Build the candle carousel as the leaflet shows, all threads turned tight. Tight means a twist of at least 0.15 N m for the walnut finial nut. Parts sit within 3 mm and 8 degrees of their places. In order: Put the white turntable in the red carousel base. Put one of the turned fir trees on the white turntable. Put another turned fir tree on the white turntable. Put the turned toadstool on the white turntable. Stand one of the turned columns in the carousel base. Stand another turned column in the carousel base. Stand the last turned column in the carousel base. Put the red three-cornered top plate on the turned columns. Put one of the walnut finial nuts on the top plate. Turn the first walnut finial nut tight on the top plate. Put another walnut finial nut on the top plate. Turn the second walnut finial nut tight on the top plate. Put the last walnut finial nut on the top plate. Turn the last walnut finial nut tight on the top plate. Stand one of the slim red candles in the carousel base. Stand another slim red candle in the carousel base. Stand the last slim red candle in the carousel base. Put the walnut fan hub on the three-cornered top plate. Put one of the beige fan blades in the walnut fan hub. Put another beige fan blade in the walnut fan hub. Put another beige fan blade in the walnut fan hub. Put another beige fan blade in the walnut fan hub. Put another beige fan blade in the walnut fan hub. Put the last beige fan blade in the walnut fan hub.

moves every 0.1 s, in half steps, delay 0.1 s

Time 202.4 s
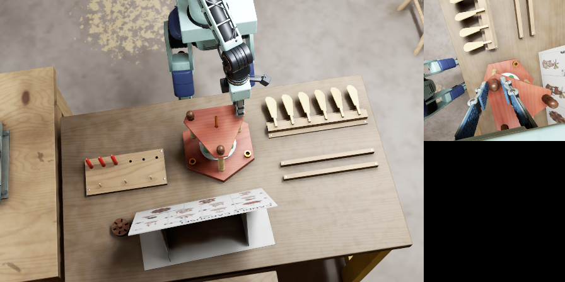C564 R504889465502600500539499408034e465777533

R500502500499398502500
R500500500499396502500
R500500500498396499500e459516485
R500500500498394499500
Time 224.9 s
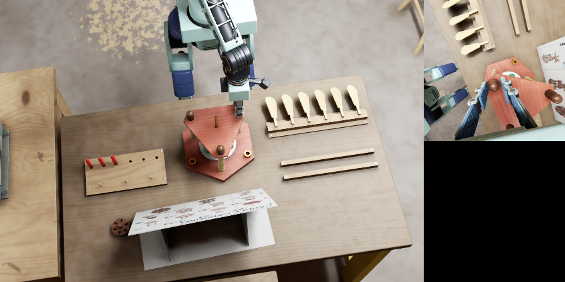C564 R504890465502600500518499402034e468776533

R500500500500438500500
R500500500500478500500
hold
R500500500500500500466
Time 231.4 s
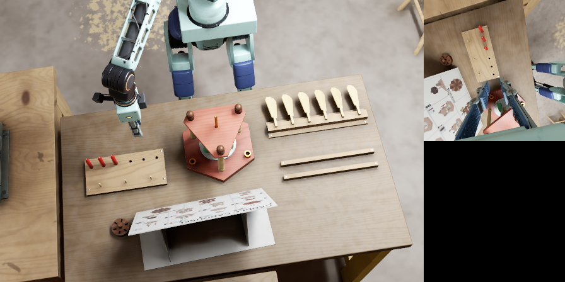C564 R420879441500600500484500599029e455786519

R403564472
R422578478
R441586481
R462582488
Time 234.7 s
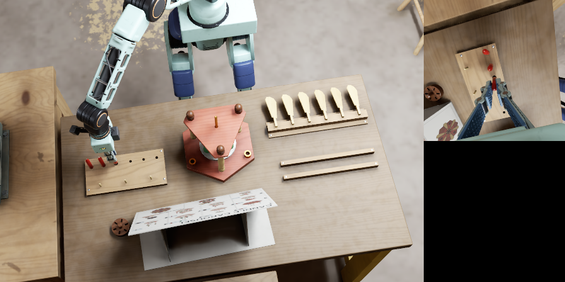C564 R399911437499600499486501599011e441804506

R504388502500506500500
R517382501501506498500
R549396501503506499500
R582422502503506499500
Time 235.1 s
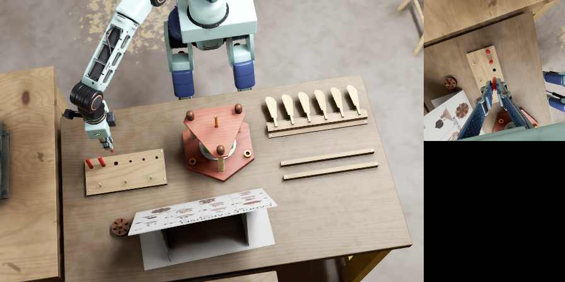C564 R404887437499600499490501599011e447795512

R607452504502506501500
R620474505501506498500
R627486504501504498500
R627488504501504498500
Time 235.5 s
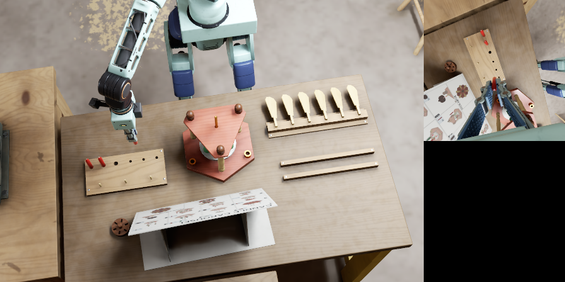C564 R429879438499600499494501600011e460785518

R624488505501504498500
R624486505501506498500
R622486504501506498500e536484518
R625486503501504498500e533486514
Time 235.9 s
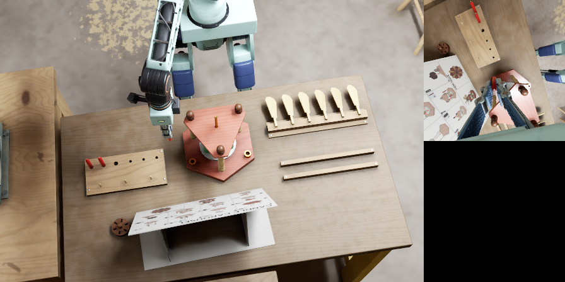C564 R456876439499600499498501600011e470780523

R624486505503504499500e535490510
R625486503501506498500
R625488503
R624488505501504498500
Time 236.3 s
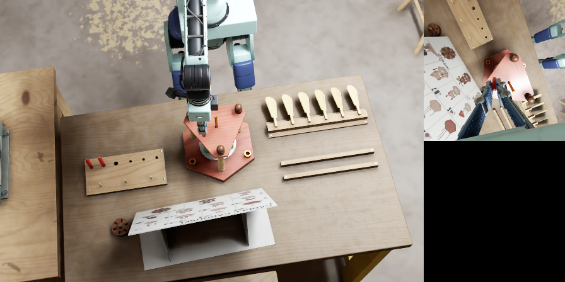C564 R483873440500600500502500600011e478779525

R624494505500506500500
R618510503500506500500
R591550502501506498500
R561588500501506498500
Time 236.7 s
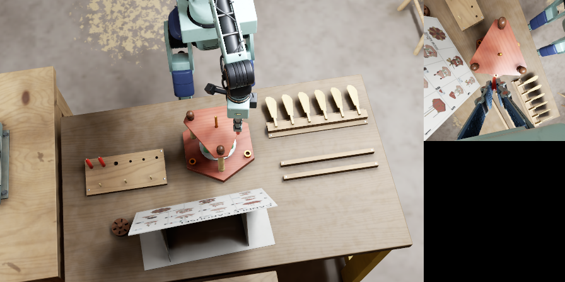C564 R506875441499600500505500600011e484779524

R529612499499506497500
R509614499499506497500
R498600499499504497500
R498580499
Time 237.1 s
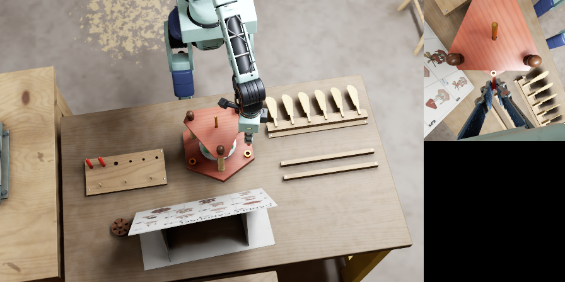C564 R511898442500600501510499600011e489784516

R500558500498502499500
R500540500e496512483
R498520499
hold
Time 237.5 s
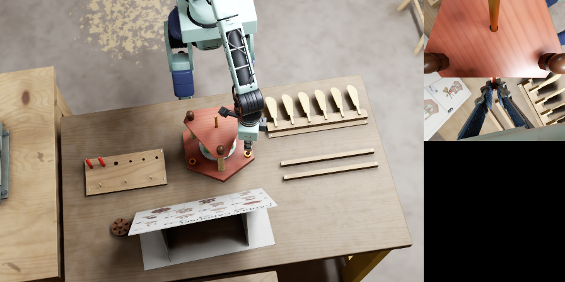C564 R511910441500600500511500599011e489789510

hold
hold
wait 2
R500504500499500502500
R500508500498500504500
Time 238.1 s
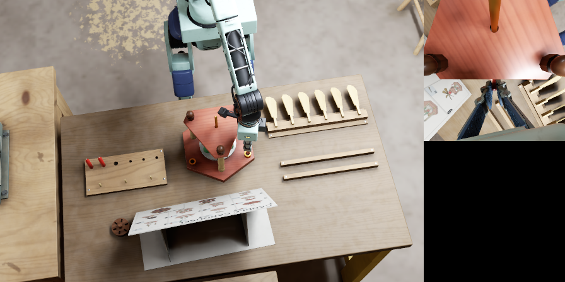C564 R511910441500600500511500599011e489789510

R500512500
R498512499
R498512499
R500510500
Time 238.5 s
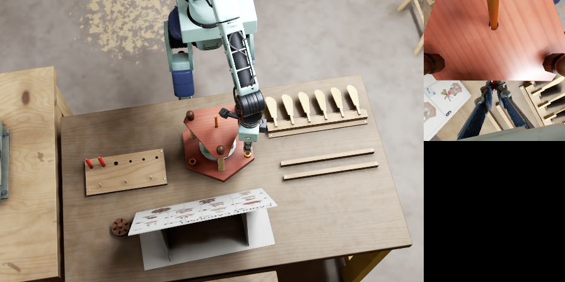C564 R511912441499600499511501599011e490790509

R500510500
R500510500
R500512500
R500510500
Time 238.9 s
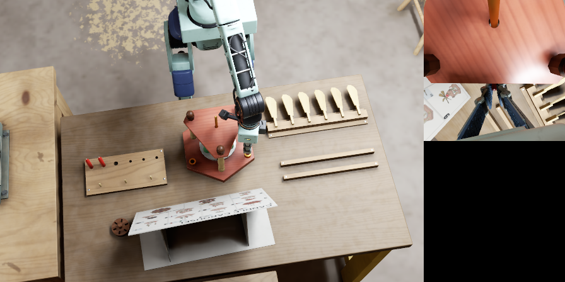C564 R511915441499600499511501599011e490791508

R500506500
hold
hold
R500502500500500500513
hold
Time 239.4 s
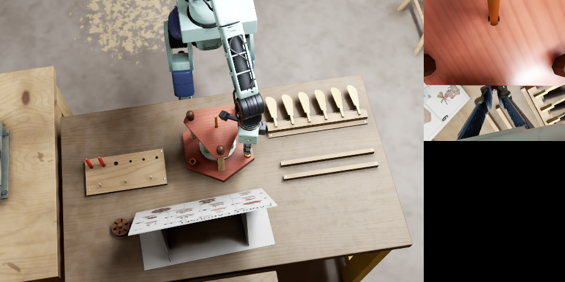C564 R511916441499600499511501599011e490791508

hold
hold
R500486500
R500464500
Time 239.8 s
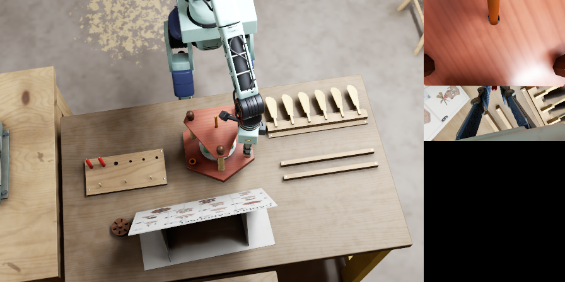C564 R511916441499600499511501599024e490791509

R500436500
R500410500
R500392500
R499384502
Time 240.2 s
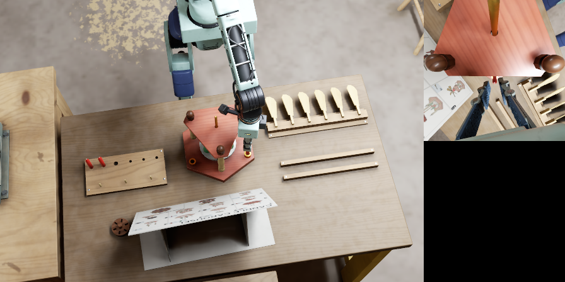C564 R511900441499600499511501599024e489784517

R496378500
R488378502
R463400500502496501500
R423442498502490501500
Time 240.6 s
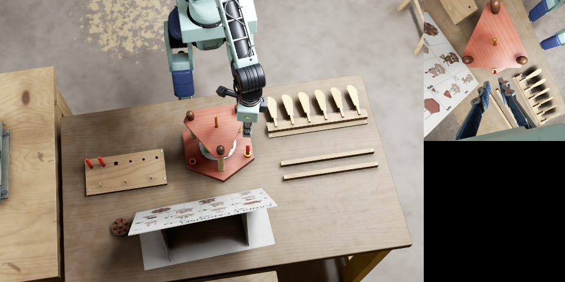C564 R510877441499600498511502599024e487780524

R391486495502486501504
R380516495502486501500
R380532495502486501500e457504493
R380536495502486501500
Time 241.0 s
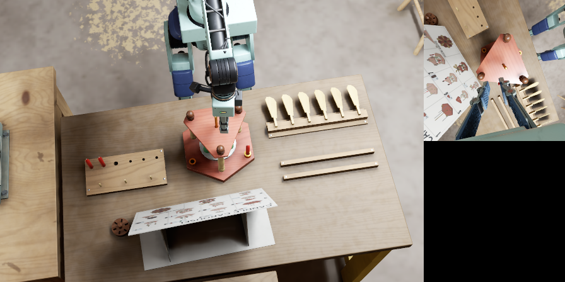C564 R490870441499600499502501600028e481778526

R378534496500486500500
R382534496500484500500
R380534495499486502500
R380534495499486502500
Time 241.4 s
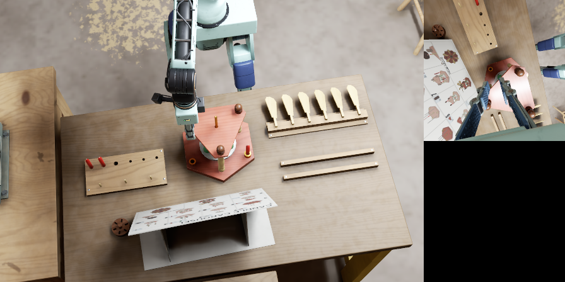C564 R460879439499600500489500599028e470781522

R379534494500486500500
R380532495500486500500
R380534495499486502500
R380534495499486502500
